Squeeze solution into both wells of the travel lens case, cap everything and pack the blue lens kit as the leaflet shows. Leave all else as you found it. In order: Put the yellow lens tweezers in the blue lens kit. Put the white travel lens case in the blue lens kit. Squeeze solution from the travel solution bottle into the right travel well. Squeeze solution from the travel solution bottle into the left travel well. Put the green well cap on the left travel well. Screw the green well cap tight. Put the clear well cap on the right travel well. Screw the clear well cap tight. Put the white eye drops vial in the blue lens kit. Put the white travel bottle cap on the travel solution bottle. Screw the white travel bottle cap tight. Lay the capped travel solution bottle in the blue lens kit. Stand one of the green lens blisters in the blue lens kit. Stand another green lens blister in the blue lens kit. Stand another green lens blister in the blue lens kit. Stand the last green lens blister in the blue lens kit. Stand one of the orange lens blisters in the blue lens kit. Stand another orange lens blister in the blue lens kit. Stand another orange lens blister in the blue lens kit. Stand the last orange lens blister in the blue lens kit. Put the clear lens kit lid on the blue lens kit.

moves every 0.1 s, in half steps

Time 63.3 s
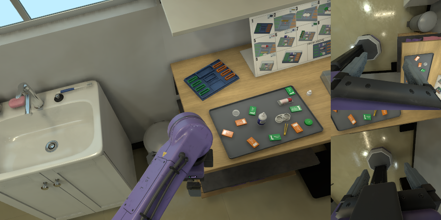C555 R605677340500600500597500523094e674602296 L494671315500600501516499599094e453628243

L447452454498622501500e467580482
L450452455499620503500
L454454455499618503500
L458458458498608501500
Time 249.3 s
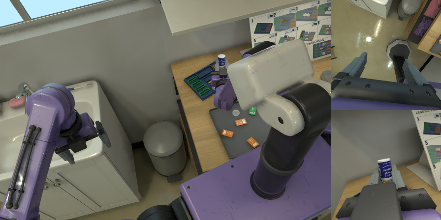C555 R532724466507503600600500493030e548644385 L426658331500600500592500539094e405643260

hold
hold
hold
hold
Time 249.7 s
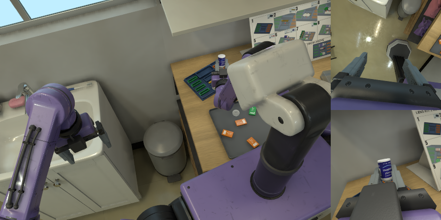C555 R532724466507503600600500493030e548644385 L426658331500600500592500539094e405643260

hold
hold
hold
hold
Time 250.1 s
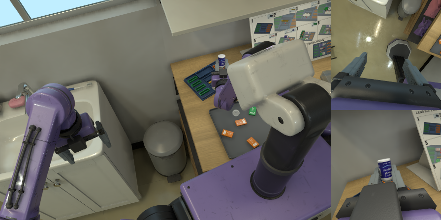C555 R532724466507503600600500493030e548644385 L426658331500600500592500539094e405643260

hold
hold
hold
hold
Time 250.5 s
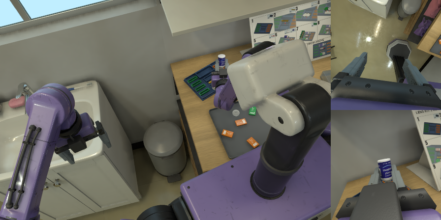C555 R532724466507503600600500493030e548644385 L426658331500600500592500539094e405643260

hold
hold
hold
hold
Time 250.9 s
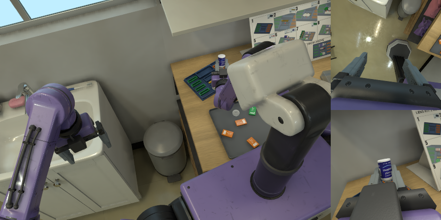C555 R532724466507503600600500493030e548644385 L426658331500600500592500539094e405643260

hold
hold
hold
hold
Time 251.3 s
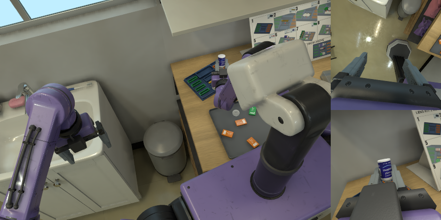C555 R532724466507503600600500493030e548644385 L426658331500600500592500539094e405643260

hold
hold
hold
hold
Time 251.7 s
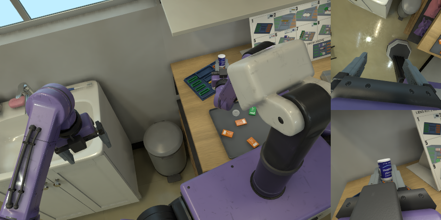C555 R532724466507503600600500493030e548644385 L426658331500600500592500539094e405643260

hold
hold
hold
hold
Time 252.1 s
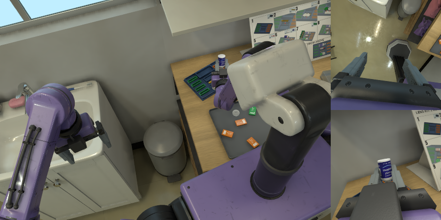C555 R532724466507503600600500493030e548644385 L426658331500600500592500539094e405643260

hold
hold
hold
hold
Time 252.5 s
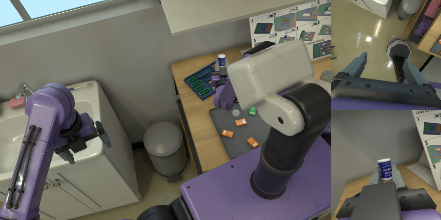C555 R532724466507503600600500493030e548644385 L426658331500600500592500539094e405643260

hold
hold
hold
hold
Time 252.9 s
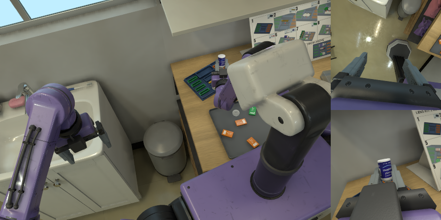C555 R532724466507503600600500493030e548644385 L426658331500600500592500539094e405643260

hold
hold
hold
hold
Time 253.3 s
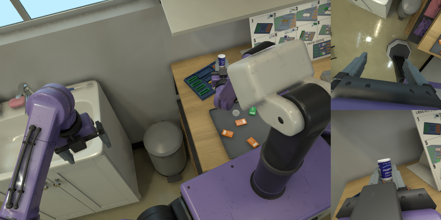C555 R532724466507503600600500493030e548644385 L426658331500600500592500539094e405643260

hold
hold
hold
hold
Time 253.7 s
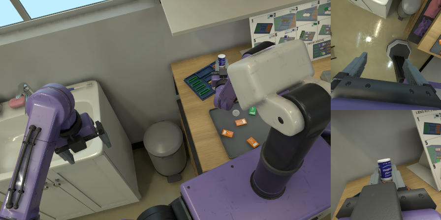C555 R532724466507503600600500493030e548644385 L426658331500600500592500539094e405643260

hold
hold
hold
hold
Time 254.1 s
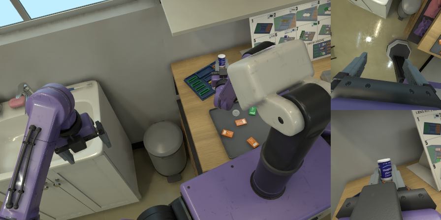C555 R532724466507503600600500493030e548644385 L426658331500600500592500539094e405643260

hold
hold
hold
hold
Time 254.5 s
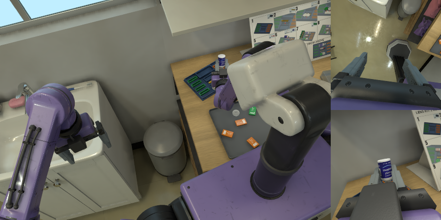C555 R532724466507503600600500493030e548644385 L426658331500600500592500539094e405643260

hold
hold
hold
hold
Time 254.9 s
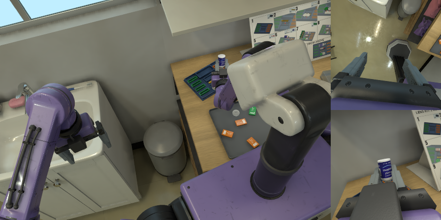C555 R532724466507503600600500493030e548644385 L426658331500600500592500539094e405643260

hold
hold
hold
hold
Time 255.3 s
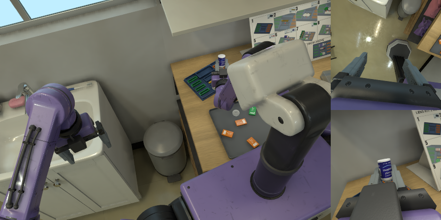C555 R532724466507503600600500493030e548644385 L426658331500600500592500539094e405643260

hold
hold
hold
hold
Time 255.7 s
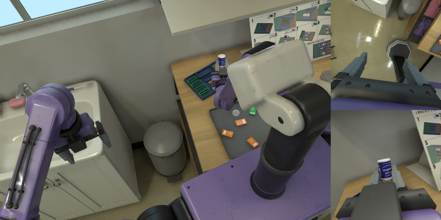C555 R532724466507503600600500493030e548644385 L426658331500600500592500539094e405643260

hold
hold
hold
hold
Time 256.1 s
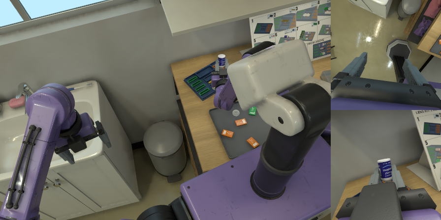C555 R532724466507503600600500493030e548644385 L426658331500600500592500539094e405643260

hold
hold
hold
hold
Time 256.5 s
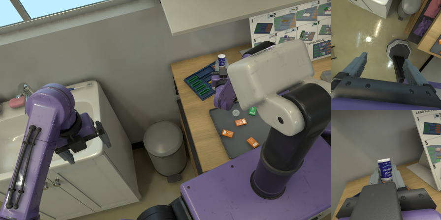C555 R532724466507503600600500493030e548644385 L426658331500600500592500539094e405643260

hold
hold
hold
hold
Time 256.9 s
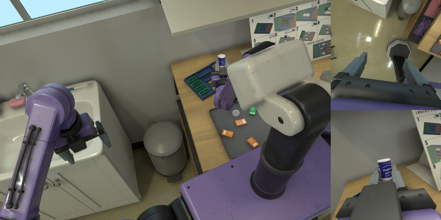C555 R532724466507503600600500493030e548644385 L426658331500600500592500539094e405643260

hold
hold
hold
hold
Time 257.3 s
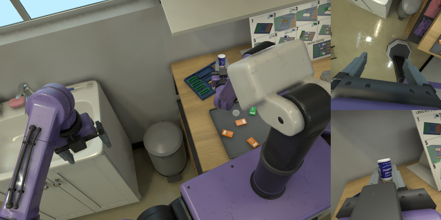C555 R532724466507503600600500493030e548644385 L426658331500600500592500539094e405643260

hold
hold
hold
hold
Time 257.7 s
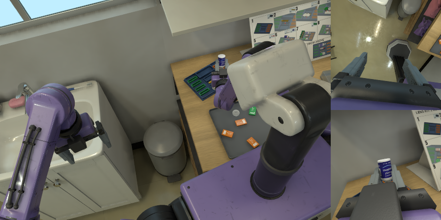C555 R532724466507503600600500493030e548644385 L426658331500600500592500539094e405643260

hold
hold
hold
hold
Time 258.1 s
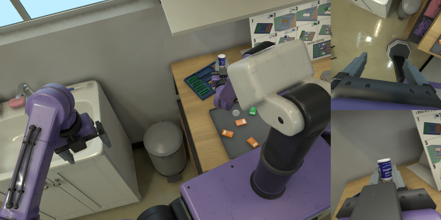C555 R532724466507503600600500493030e548644385 L426658331500600500592500539094e405643260

hold
hold
hold
hold
